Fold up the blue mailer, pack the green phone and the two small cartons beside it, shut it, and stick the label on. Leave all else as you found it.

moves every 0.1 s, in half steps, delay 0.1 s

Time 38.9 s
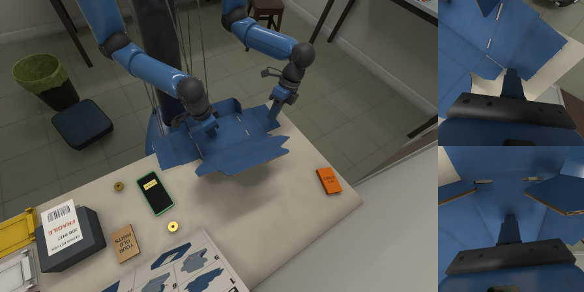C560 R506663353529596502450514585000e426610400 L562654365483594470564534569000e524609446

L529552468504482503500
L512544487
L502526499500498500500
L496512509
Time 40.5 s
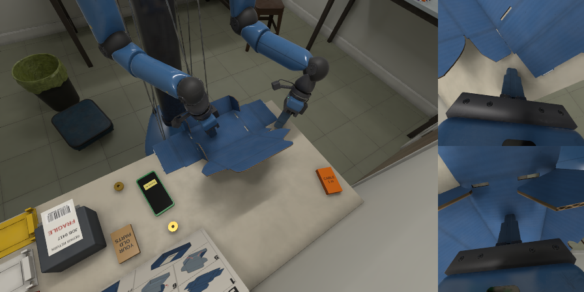C560 R507663354530596503449513585000e426610400 L568660363468590469527540587000e533606440

L507494470502492544500
L506496481500494527500
L504500494500498509500
hold
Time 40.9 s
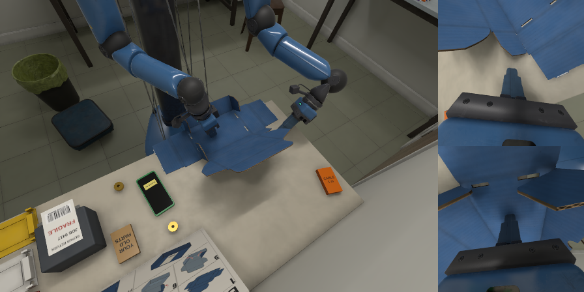C560 R507663354529596503449513585000e426610401 L569659357446577466509546589000e544600431

L501502497
hold
hold
hold
hold
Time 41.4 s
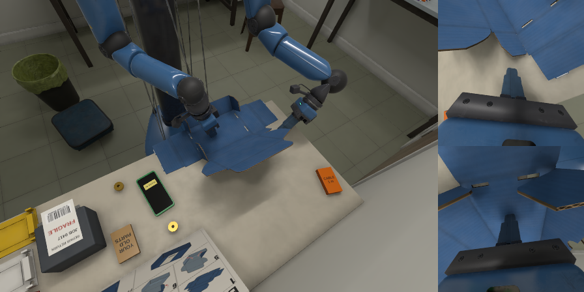C560 R507663354530596503449513585000e426610400 L569659357445577466509546589000e544600431

hold
L487508479
L475512463
L467512465500502500500
L465510479
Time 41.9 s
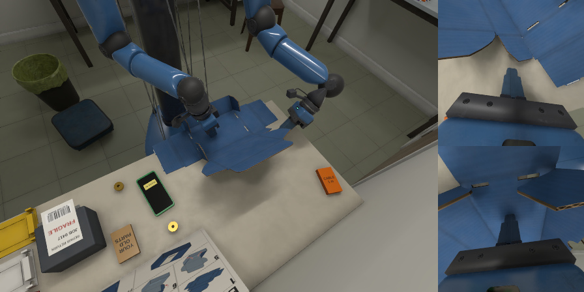C560 R507663354529596503449513585000e426610400 L565660353445577466509546589000e544600429

L465500515495504494500
L465484547488510486500
L461470551480516479500
L454464537474520471500
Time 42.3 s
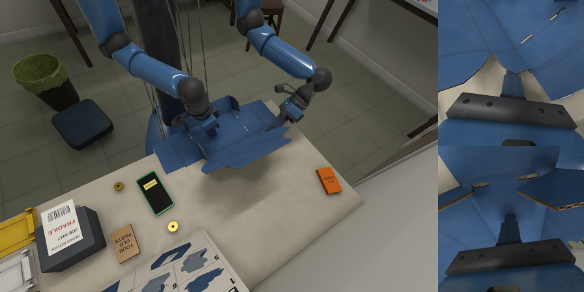C560 R507663354529596503449513585000e426610400 L557658358449579464518550585000e536604436

L444466517470524462500
L440474501468526454500
L437484482469526448500
L441496467473524446500
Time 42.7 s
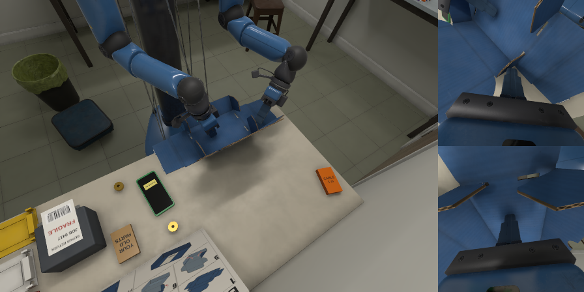C560 R507663354530596503449513585000e426610400 L545651361468582453550556566000e520609452

L454508458484516450500
L468518454493510454500
L481524454495506460500
L493526459499504467500
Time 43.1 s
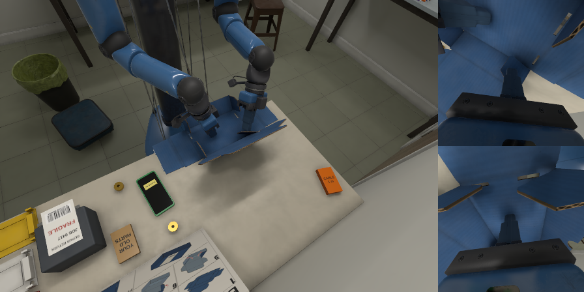C560 R507663354530595503449513585000e426610400 L535653352495584446575539553000e515610460

L500516473499502480500
L501506488
hold
hold
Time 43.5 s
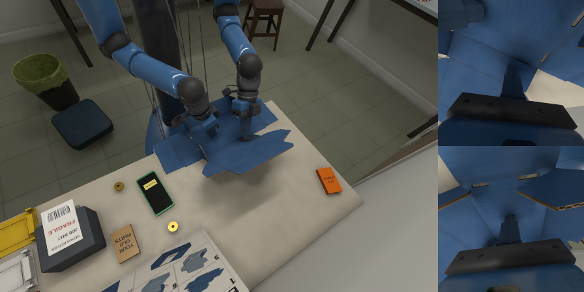C560 R507663354530595503449513585000e426610400 L534655348505584446580529552000e515610458

hold
hold
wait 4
L503502501502500504500
L509490522503498523500
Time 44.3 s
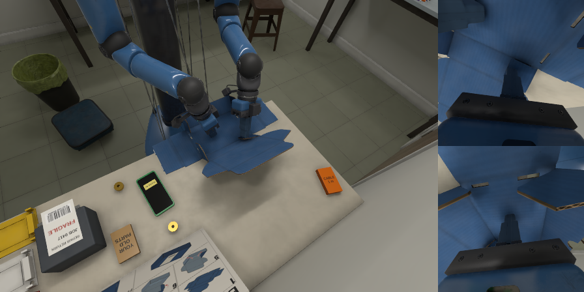C560 R507663354530595503449513585000e426610400 L534655348504584446580530552000e515610458

R501514497502500499540 L520476544505492545500
R498492496500500500540 L542478553511484562500
R496462496499500498540 L563486554518482567500
R495438494498498496540 L562488552514488545500
